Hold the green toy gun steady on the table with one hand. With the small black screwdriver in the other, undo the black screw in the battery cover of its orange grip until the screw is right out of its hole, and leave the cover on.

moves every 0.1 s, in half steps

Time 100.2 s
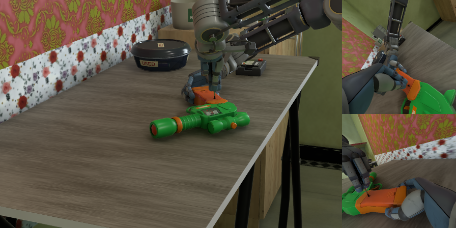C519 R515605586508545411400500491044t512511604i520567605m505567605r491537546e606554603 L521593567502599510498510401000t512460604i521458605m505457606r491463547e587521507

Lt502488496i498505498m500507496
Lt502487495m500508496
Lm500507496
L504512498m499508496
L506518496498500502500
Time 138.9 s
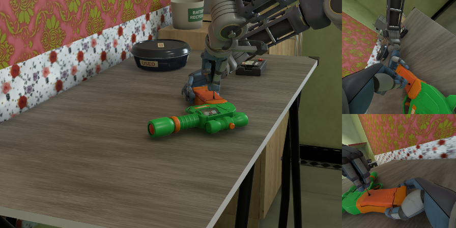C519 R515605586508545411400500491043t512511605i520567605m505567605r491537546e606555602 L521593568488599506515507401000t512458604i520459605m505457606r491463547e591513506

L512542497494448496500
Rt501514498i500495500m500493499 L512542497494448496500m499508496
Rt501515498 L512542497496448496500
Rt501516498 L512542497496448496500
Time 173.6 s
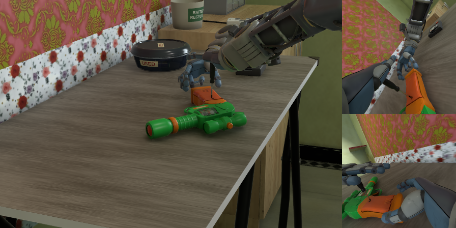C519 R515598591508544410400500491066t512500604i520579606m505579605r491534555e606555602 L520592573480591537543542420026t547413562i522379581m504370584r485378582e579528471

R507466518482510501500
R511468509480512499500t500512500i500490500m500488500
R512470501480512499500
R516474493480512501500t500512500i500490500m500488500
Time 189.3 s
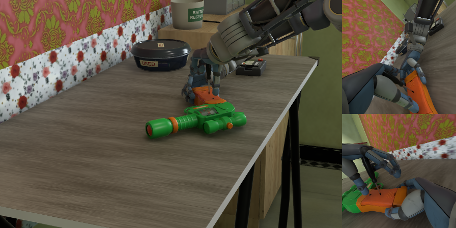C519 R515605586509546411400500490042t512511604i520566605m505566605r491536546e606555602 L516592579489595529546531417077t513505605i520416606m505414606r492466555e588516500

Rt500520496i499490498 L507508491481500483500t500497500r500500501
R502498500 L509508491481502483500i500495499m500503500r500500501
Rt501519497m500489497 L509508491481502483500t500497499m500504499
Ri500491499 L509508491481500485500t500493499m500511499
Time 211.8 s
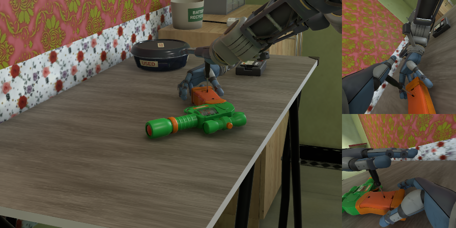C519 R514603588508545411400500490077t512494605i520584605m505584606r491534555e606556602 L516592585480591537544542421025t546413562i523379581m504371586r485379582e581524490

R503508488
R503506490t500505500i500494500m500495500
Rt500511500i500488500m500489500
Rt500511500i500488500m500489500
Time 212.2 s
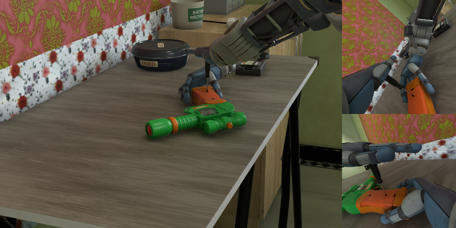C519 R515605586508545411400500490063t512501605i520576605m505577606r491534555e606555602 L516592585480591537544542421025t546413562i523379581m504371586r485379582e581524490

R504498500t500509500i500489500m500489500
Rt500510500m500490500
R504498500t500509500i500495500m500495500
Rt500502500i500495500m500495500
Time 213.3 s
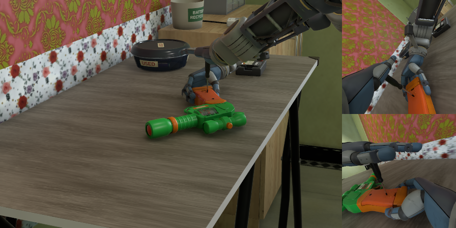C519 R515605586509545411401500490042t512511604i520565605m505566605r492534552e606555603 L516592585480591537544542421025t546413562i523379581m504371586r485379582e581524490

Rt502523495i499487498m500487497r500500498
Rt502521496i499489498m500488497r500500498
Rt502518497i499491499m500490498r500500498
Rt501513498i499492499m500492498r500501498
Rr500501498
Rt501508499i499495499m500494499
Rt501511499i499494499m500493499r500501499
Rt502516498i499492499m500491498r500501499 Lt501500500
Lt509507504i499504505m500502502r500501502
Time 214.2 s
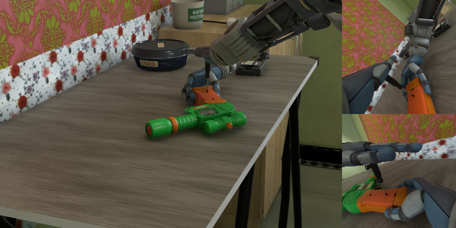C519 R515605586509545411400500490043t512510604i520566605m505566605r491536547e606555603 L516592585480591537544542421025t547413562i523379581m504371586r485379582e581524490

Rr500501499 Lt519528517i499513513m501511509r500520515
Lt512553532i498524519m501523515r503563516
Lt485573538i498525517m501533516r506584486
Lt452575527i498518511m501526511r506567462
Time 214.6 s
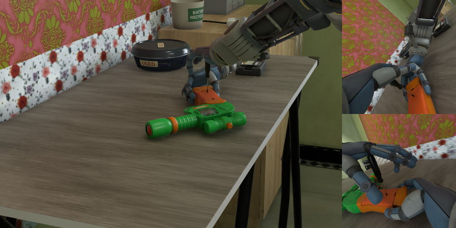C519 R515605586509545411400500490043t512510604i520566605m505566605r491536547e606555603 L516592585480591537544542421056t556469598i520403601m505398602r489452590e581524490

Li499511505m501518505r504531460
Lt468529500
Lt488512497r500501493
Rt502518498i499490499m500489498 Lt495496500i500508502m500507500r500499496
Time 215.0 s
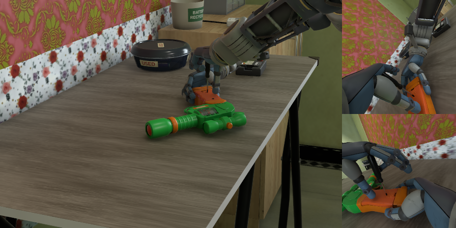C519 R515605586509545411400500490043t512510604i520566605m505566605r491536547e606555603 L516592585480591537544542421081t515509604i520411604m506410605r492467558e581524490

Rt502521497i499489498m500488497 L502510496494502496500t497485500i500516501m500512500
L505510490485502491500t498485501i500515501m500512500
Rt502520497 L507510489481500489500t499489500i500512500m500512500r500500499
Rt502519497m500489497 L505508490481498489500t500488500i500512500m500512500
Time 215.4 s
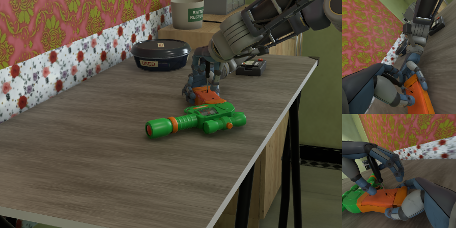C519 R515605586509545411400500490042t512510604i520565605m505566605r491536547e606555603 L517592583485595528546531417055t513494605i520428605m505424605r492466556e588517502

L505508490483500489500t500493500i500510500m500512500
Rt502518498i500491499 L507508489483500489500t500493500i500505500m500510500
L507506491483500491500t500496500i500503500m500505500
L508506493485500493500i500502500m500501500
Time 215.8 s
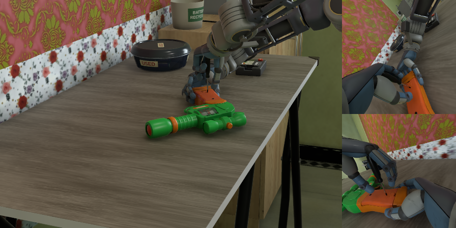C519 R515605586509545411400500490043t512510605i520565605m505565605r491536547e606555603 L518592581491598517547519414038t513486605i520435605m505435605r492466555e594514512

L506506494490500495500t501486497i500509498m500506498r500500498
Rt501518497m500490497 L504506496492500497500t500495499i500503499m500503499r500500499
L504506496t500502500i500499500m500501500r500500501
L504506498498500498500r500500501
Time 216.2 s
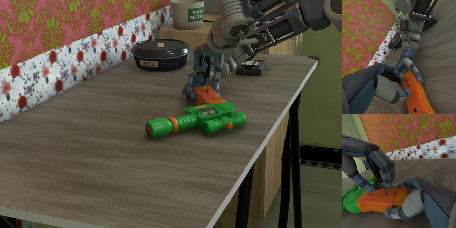C519 R515605586509545411400500490043t512510605i520565605m505565605r491536547e606555603 L518592580494599512548513413030t513481604i520439605m505438604r492466555e595514515

Rm500490498
hold
Lt500495500i500504500m500504500
hold
Li500504500m500504500
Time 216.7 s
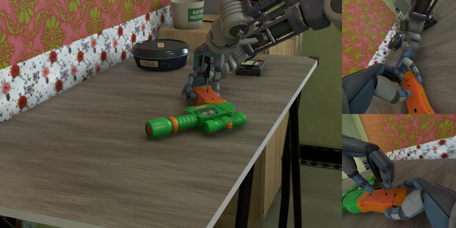C519 R515605586509545411400500490043t512510605i520565605m505566606r491536547e606555603 L518592580494599512548513413027t513480604i520441605m505440605r492466555e595514516

Lt500496500i500504500m500504500
Rt502517498i499491499 Li500501500m500501500
Lt501485496i499507499m500507498r500500498
Lt503472489i498514496m499513495
Lt503471487i498515495m499515494r500500497
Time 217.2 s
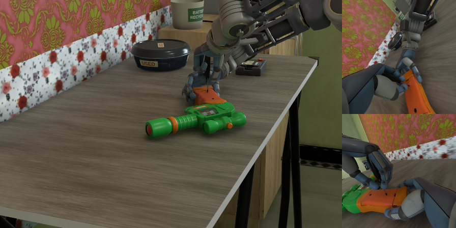C519 R515605586509545411400500490043t512510605i520565605m505565606r491536547e606555603 L518592580494599512548513413000t514462599i519450604m505451602r492466554e595514516

Lt501488495i500507498m500506498
L504504498t499501501i500503500m500499502r500500498
Lt499506503i501500501m501495503r500500498
Rt502516498m500491498 Lt499504502i500501500m500498502r500500498
Lt500502502i500502500m500500501r500500498
Lt500499501r500500498
Rt502517498 Lm500502500r500500498
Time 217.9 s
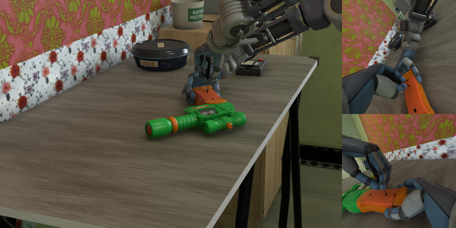C519 R515605586509545411400500490043t512510605i520565605m505565606r491536547e606555603 L519592580494599512548513413000t514464602i520451604m505452604r492466549e596514516

Lt500498500i500503500m500502500r500499498
Lt500498499i500504499
Lt500498499m500502499
Lt500498499i499504499r500499499
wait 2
L502498498500500500500m500501500r500499499
hold
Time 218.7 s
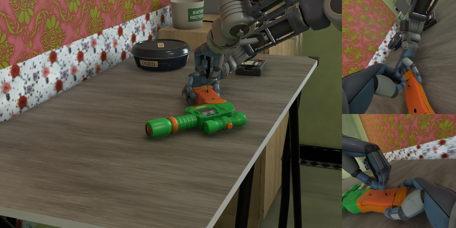C519 R515605586509545411400500490043t512510605i520565605m505565606r491536547e606555603 L519592580494599512548513413000t514462602i520453605m505454603r492464547e596514515

hold
Lm500501500
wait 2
Lt500498500
L502496498500504500500
L501490492500510500500
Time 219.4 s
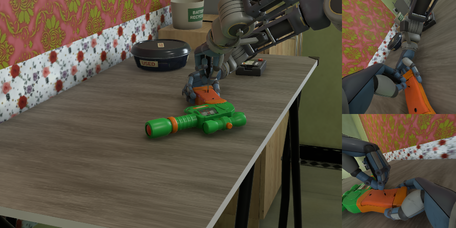C519 R515605586509545411400500490043t513510605i520565605m505565606r491536547e606555603 L519592580495599512546513412000t513462602i519453605m505454604r492464546e595514515

Rt501516498i499492499m501492498 L503486484500518500500t500497499m500502499
L502488476498526500500t500498500
L502492472498530500500t500499500i500501500m500501500r500500501
L504494468498532498500
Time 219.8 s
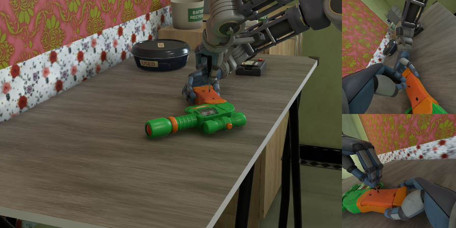C519 R515605586509545411400500490043t513509605i520565605m506565606r491536547e606555603 L519590575497599511527512405000t513462603i520453605m505454604r492464547e592515511

R502498498 L504496468500532498500i500503500
L504500470500532500500r500501501
L504502474498530500500
L503502480498528498500m500502500
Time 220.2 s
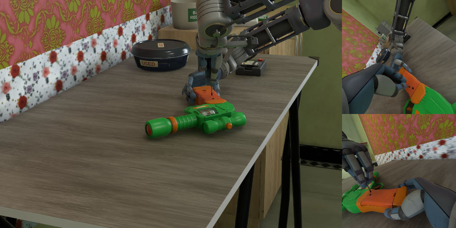C519 R515605586509545411400500490043t513509605i520565605m506565606r491536547e606555603 L520590569500599511504511401000t513463603i520453605m505454604r492465548e588519507

L503502488500520498500
L502500494500508500500
L502498498t500497499
hold
hold
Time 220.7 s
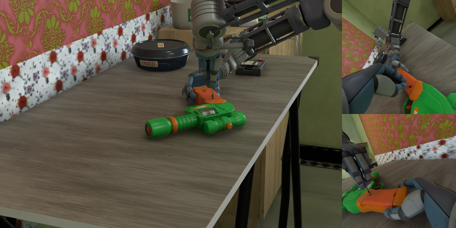C519 R515605586509545411400500490043t513509605i520565605m506565606r491536547e606555603 L520591568501599510498510401000t513463603i520454605m505455605r492465548e586522506

L504498500504500500500i499503499
L504500500508502499500
L502502500
L502504500
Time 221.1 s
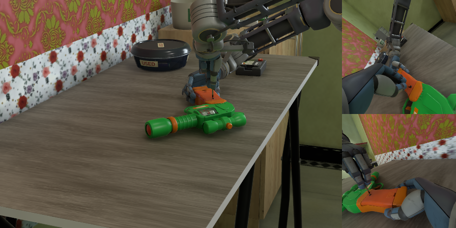C519 R515605586509545411400500490043t513509605i520565605m506565606r491536547e606555603 L520591568502599514497514401000t513463603i520454605m505455605r492465548e586522505

L504504500
L504506498
hold
Lt501496499m500502499
Lt501495499i499503499r500499499
Lt501495498i499504498m500503498
Lt501495498
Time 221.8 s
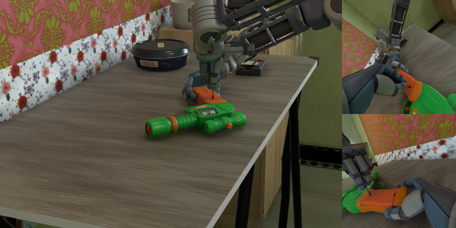C519 R515605586509545411400500490043t512509605i520565605m506565606r491536547e606555603 L520592568502599514497514401000t513462603i519454605m505456604r492464547e586522505

L502500500m500503499
L502496502t501495498
Li500504499
Lt500498500i500502500m500501500
L502500498t500498499
L502504498m500501499r500501501
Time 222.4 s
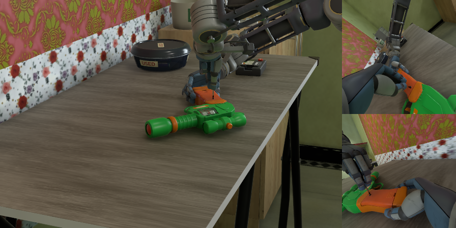C519 R515605586509545411400500490043t512509605i520565605m506565606r491536547e606555603 L520592568502599514497514401000t513463603i520454605m505456605r492464547e586522505

Lt501496499i499503499m500502499
hold
Lt501494499i499504499m500503499
Lt501494497r500499499
L504506498i499505498
L504510498t501493497i499506498m499504498
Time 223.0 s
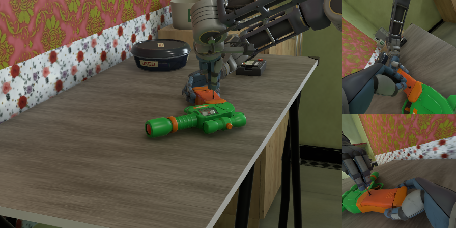C519 R515605586509545411400500490043t512509605i520565605m506565606r491536547e606555603 L520592568502599514497514401000t513462603i520455605m505456604r492464547e586522505

L504516498i499505498
L504522496
Rt503516498 L506530496498496498500
L506534496496478496500t501494498
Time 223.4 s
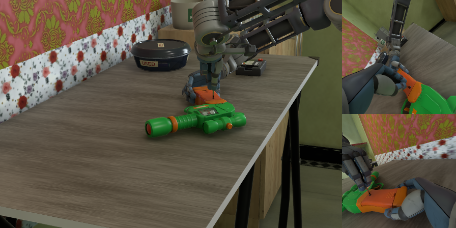C519 R515605586509545411400500490043t512510605i520565605m506565606r491536547e606555603 L520592568501599515501515401000t513462603i520455605m505458604r492464547e586522504

L508536497496458496500
L510538497496450498500e527464508
L510538497496448498500t501494498e527468514
L508538497496448498500
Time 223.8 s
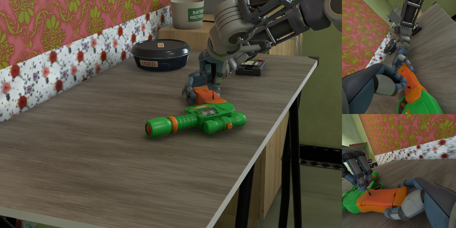C519 R515605586509545411400500490043t513510605i520565606m506565606r491536547e606555603 L521592569496599514537515408000t513462603i520456605m504458603r492464547e592512505

L508538497496448496500
L508538495496448496500
L510538497496450498500
L508538497496468498500
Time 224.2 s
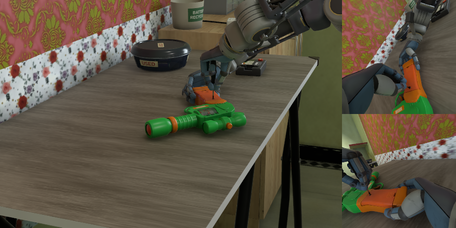C519 R515605586509545411400500490043t513510605i520565606m506565606r491536547e606555603 L521592569491599511567515427000t513462603i520456605m504459603r492464547e599506509

hold
hold
hold
L506538496498478496500
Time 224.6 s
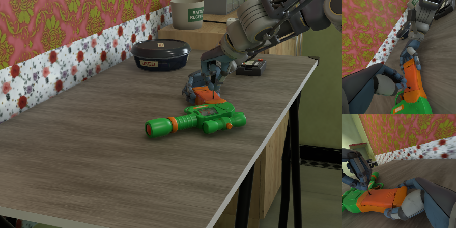C519 R515605586509545411400500490043t513510605i520565606m506565606r491536547e606555603 L521592569490599511570515430000t513462603i520456605m504459603r492464547e600505510

L506538498498456496500
L508540497496450496500
L508540497496450494500
L506542498496452494500e563548624
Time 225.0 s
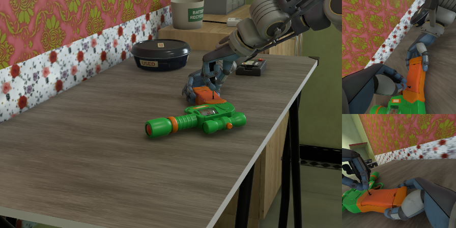C519 R515605586509545411400500490043t513510605i520565606m506565606r491536547e606555603 L521592569488599508590514459000t513462603i520456605m504459603r492464547e611505525

L506542500496454496500e563564620
L506540498496454496500e565584618
L506540500496450496500e564610616
L506540500496446496500
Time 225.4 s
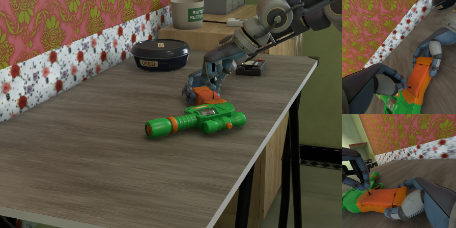C519 R515605586509545411400500490043t513510605i520565606m506565606r491536547e606555603 L521592569487599503599514493000t514462604i519457605m504459603r492464547e626519549

L506538500496446496500
Rt502517498m499491498 L506538500496456496500
L506538498496476498500
hold
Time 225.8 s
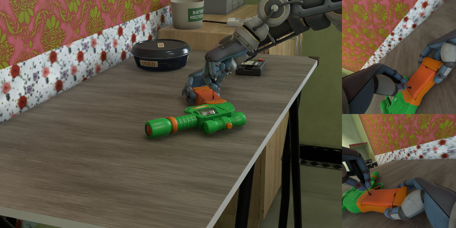C519 R515605586509545411400500490043t513510605i520565606m505565606r491536547e606555603 L521592570485599498597515518000t513463604i519456605m504459603r492464547e633536560

hold
hold
L504524496500498496500
L502512498500498498500
L500504498500500500500i499504499
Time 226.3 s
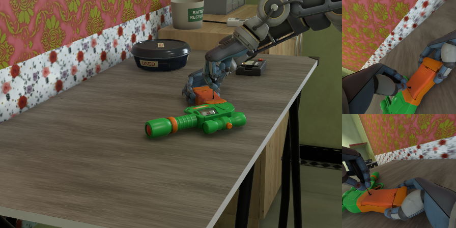C519 R515605586509545411400500490043t513510605i520565606m505565606r491536547e606555603 L521592570486599498597514518000t513462603i520456605m504459603r492464547e633536560

L502498500500500502500
L502492500
L502488500500504500500
L500488496502524500500t500497499i499504498m501500500
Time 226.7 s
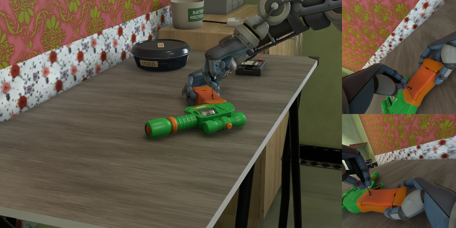C519 R515605586509545411400500490043t513510605i520565606m505565606r491536547e606555603 L521591570485599498597515517000t513462603i520455605m504459603r492464547e633535560

L501494492502544500500
L501496492500552500500m500501500r500500501
Rt501516498 L502498496500552500500t501495498
L502498498500550500500i499503499e428414393
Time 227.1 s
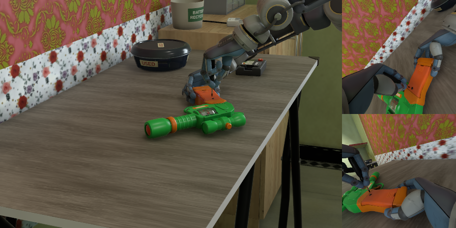C519 R515605586509545411400500490043t513510605i520565606m505565606r491536547e606555603 L521591569486599504597514482000t513462604i520456605m505458604r492464548e624514544

L504498498500552500500e426436389
L504498498500552500500t501494498i499504499m500502499
L502496498500552500500t501493497i499505498m500503498r500500499e433478403
L502496500500554500500
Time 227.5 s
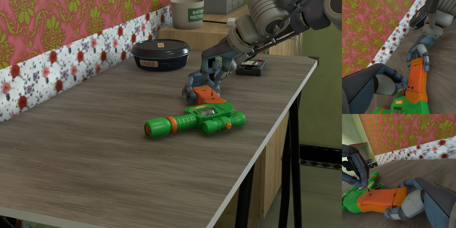C519 R515605586509545411400500490043t513510605i520565606m505565606r491536547e606555603 L521590569488599509584514447000t513462603i520455605m505458604r492464548e609503521

L500498500500564500500t501495498m500502499
R502498500 L498500498502580500500t501496499i499503499m500501499
L500500496502586500500t501495498i499504499e441546466
L500500496500582500500t501494498m500502499
